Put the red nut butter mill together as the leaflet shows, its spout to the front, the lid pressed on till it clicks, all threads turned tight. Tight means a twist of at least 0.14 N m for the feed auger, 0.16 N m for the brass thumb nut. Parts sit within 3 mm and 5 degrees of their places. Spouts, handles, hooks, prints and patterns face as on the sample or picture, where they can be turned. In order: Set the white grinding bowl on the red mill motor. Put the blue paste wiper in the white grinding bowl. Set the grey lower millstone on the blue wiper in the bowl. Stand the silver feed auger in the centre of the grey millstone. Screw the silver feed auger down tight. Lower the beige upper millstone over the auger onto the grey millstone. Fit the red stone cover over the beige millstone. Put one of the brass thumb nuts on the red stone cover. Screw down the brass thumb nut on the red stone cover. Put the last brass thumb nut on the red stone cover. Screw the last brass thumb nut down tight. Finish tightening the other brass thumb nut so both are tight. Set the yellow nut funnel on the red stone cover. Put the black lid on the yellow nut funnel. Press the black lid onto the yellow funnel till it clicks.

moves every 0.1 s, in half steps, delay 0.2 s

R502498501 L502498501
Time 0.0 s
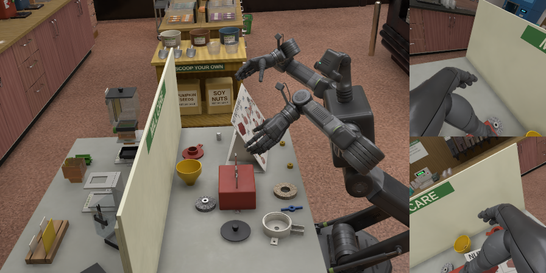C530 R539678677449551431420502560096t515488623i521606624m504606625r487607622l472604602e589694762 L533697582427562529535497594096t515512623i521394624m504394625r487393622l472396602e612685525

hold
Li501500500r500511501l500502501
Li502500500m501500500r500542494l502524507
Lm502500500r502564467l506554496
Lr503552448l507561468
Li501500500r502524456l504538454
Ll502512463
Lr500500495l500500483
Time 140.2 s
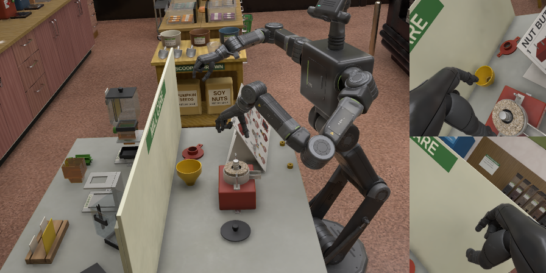C530 R486693725453587483418450471022t515521624i515573625m507543574r490540566l478539560e586668794 L517707614502600499581498442096t515512623i523397625m506394625r490460566l479462561e583698552

B501506428
Ll500500499 B502506423
B502506421
B502507420
B501507420
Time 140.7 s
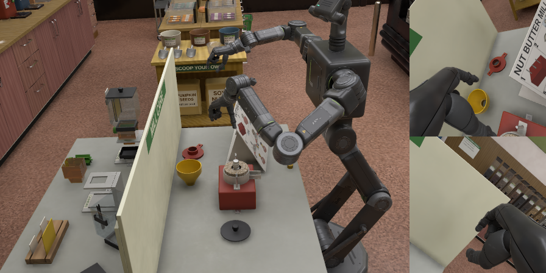C530 R505693753450587494414450491022t515521624i515573625m507543574r490540566l478539560e618668797 L508707638501600499566498425096t515512623i523397625m506394625r490460566l479461560e558698562

B501506423
B501505430
B501505439
B501505447
B501504458
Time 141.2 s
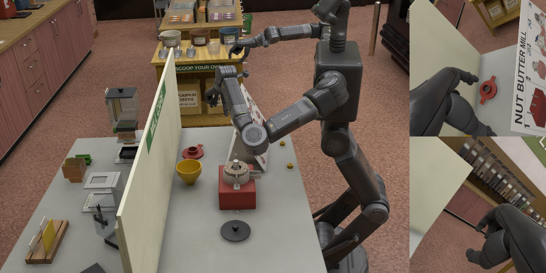C530 R534693779450586508415450515022t515521624i515573625m507543574r490540566l478539560e655668790 L506707667501600498542498409096t515512623i523396625m506394625r490460566l478461560e533698581

B501502470
B501501483
hold
hold
hold
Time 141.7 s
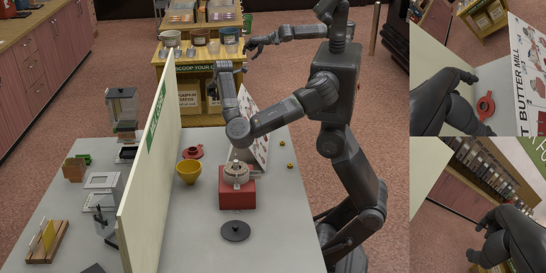C530 R551693788452586515418450527022t515521624i515573625m507543574r490540566l478539560e672668783 L508707681501600498529498404096t515512623i523396625m506394625r490460566l478461560e522698592

hold
L496498499502502504500t500494501i500502500m500502500
L487498501505506510500t500488501i500507500m500508500
L474498507509512520500t500485501i501510500m500512500
L462500511511518526500t500488500m500512500
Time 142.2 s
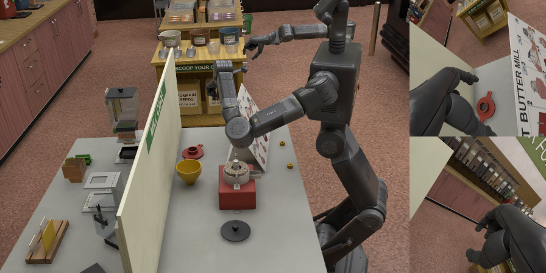C530 R551693788452587515418450527022t515521624i515573625m507543574r490540566l478539560e672668783 L507707682500600499529499404096t515511623i523398625m506394625r490460566l478461560e522698592

L446502517514528533500t500495500i500508499m500512500
L433504523515534536500t500497500i500504500m500505500
L426516526512534534500t500498500i499500500m501500500
L429534525507532526500i500502500m500502500
L436560521501528520500i500502500
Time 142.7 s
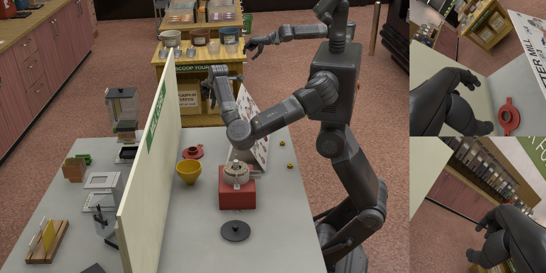C530 R551693788452587515418450527022t515521624i515573625m507543574r490540566l478539560e672668783 L495708686477597511509513401069t515495624i524411625m506411625r490460566l478461560e523699590

L449578517496520514500m500503500
L462598514492514509500
L469610511490508505500
L473618509491506503500
L474618507491506503500
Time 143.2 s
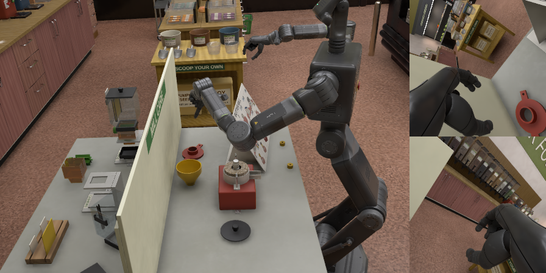C530 R551693788452587515418450527022t515521624i515573625m507543574r490540566l478539560e672668783 L480724692466592516485512402066t515494624i524412625m506413625r490460566l478461560e525704596

L478614507491506503500
L480606509491506503500
L484588506493504503500
L489570502496502502500
L493546500497502501500
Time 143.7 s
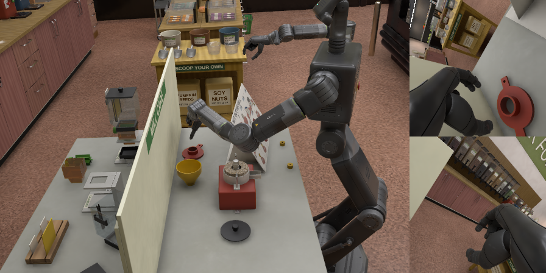C530 R551693788452587515418450527022t515521624i515573625m507543574r490540566l478539560e672668783 L473754695464593510480503402066t515494624i524412625m506413625r490460566l478461560e528711605

L497526498
hold
L502500497
hold
hold
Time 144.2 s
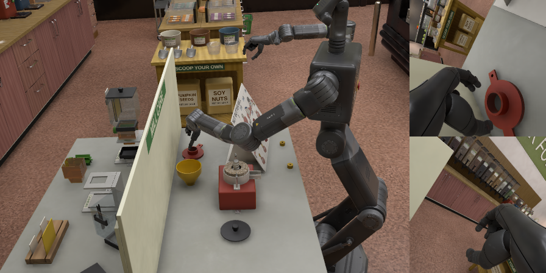C530 R551693788452587515418450527022t515521624i515573625m507543574r490540566l478539560e672668783 L471766695464593508478500402066t515494624i524412625m506413625r490460566l478461560e530713610

hold
L499506497
L499514497
L499526497
L498532499501500503500
L501536498
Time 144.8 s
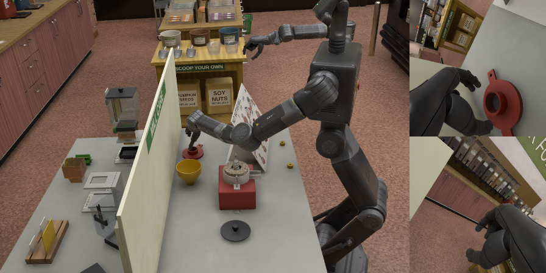C530 R551693788452587515418450527022t515521624i515573625m507543574r490540566l478539560e672668783 L471767695464593508478500402066t515494624i524412625m506413625r490460566l478461560e530713610

L501532498
L499524497
L499514497
L501506498
hold
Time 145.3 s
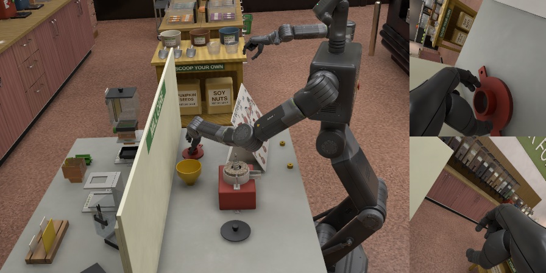C530 R551693788452587515418450527022t515521624i515573625m507543574r490540566l478539560e672668783 L471775695463593508478500402066t515494624i524412625m506413625r490460566l478461560e532716613

hold
Lt500497500i500503500m500503500
Lt500495500i500505500m500505500
Lt500495500m500505500
Lt500495500i500505500m500505500
Lt500496500i500505500m500505500
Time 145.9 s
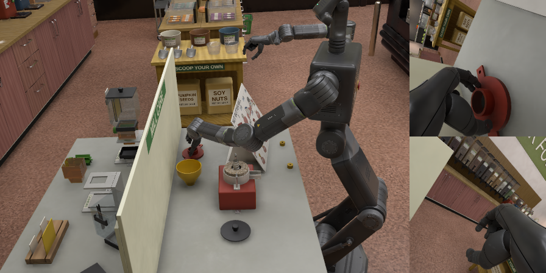C530 R551693788452587515418450527022t515521624i515573625m507543574r490540566l478539560e672668783 L471776695463593508478500402062t515491624i523414625m506415625r490460566l478461560e532716614

Lt500496500i501505500m500505500
Lt500496500i501505500m500505500
Lt500496500i500505500m500505500
Lt500496500i500505500m500499500
Lt499500500i500501500m500501500
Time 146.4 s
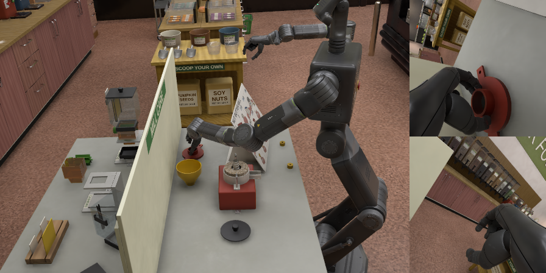C530 R551693788452587515418450527022t515521624i515573625m507543574r490540566l478539560e672668783 L471776695463593508478500402048t515485624i524421625m506423626r490460566l478461560e532716614

Lt500492499i500503500m500505499r500500499l501500499
Lt501483498i499508499m500509498r500500497l501500497
L501498498t502478496i499511499m500511497
L501492498i499511498r500500497l501500497
L501480498t501478495i499512498m499512497r500500497l501499497
L500454500
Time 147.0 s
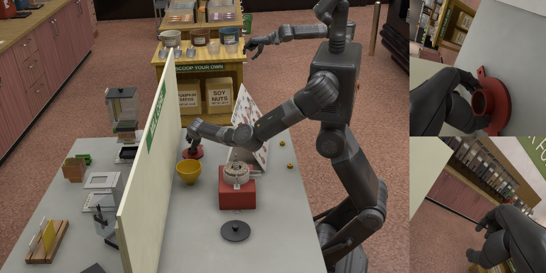C530 R551693788452587515418450527022t515521624i515573625m507543574r490540566l478539560e672668783 L471776695463593508478500402045t515483624i523422626m506424625r490460563l479461557e532716613

L500428500r500500497l500500498
L501404498r500499497l500500498e475468472
L502390497
L499380497
L499380497r500499498l500499498
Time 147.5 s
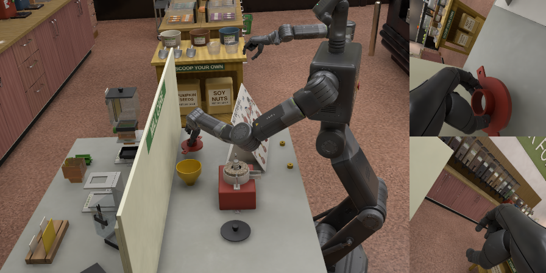C530 R551693788452587515418450527022t515521624i515573625m507543574r490540566l478539560e672668783 L471761695463592508478500402044t515483624i523423625m506424625r490460559l479460553e530713609

L501380498
L501392498
L501416498r499499499l500499499
L501444498
L502472497
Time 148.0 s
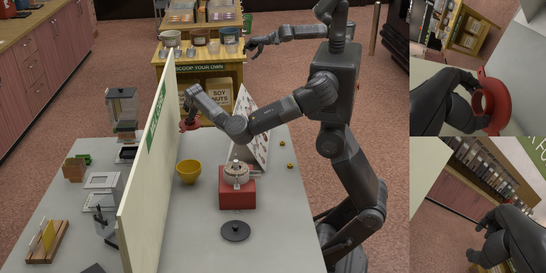C530 R551693788452587515418450527022t515521624i515573625m507543574r490540566l478539560e672668783 L471733695463592508478500402044t515483624i523423625m506424625r490459557l478459551e523702606

hold
L501498496
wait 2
B498499504
B491495516
B481489534
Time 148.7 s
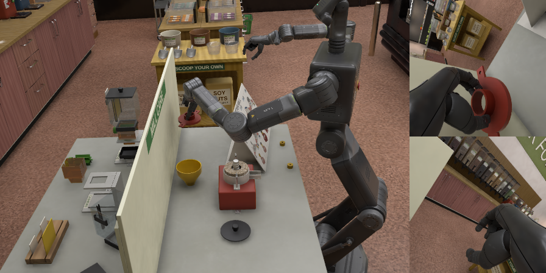C530 R551693788452587515418450527022t515521624i515573625m507543574r490540566l478539560e672668783 L471728695463593508478500402044t515483624i523423625m506424625r490458556l478458551e522699606

B471484551
B464480563
B461478568
B462478568
L496500502 B465479563
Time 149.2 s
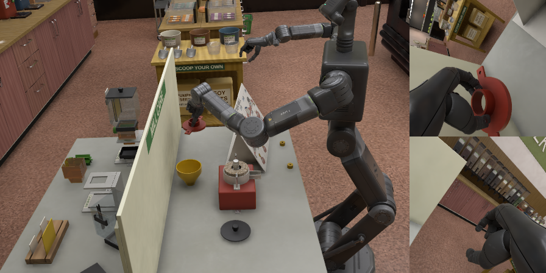C530 R545693777450586507415450513022t515521624i515573625m507543574r490540566l478539560e666668792 L481728673462593502494500400044t515483624i523423625m506424625r490458556l478459551e549699591

B471483553
B480488537
B490495519
hold
hold
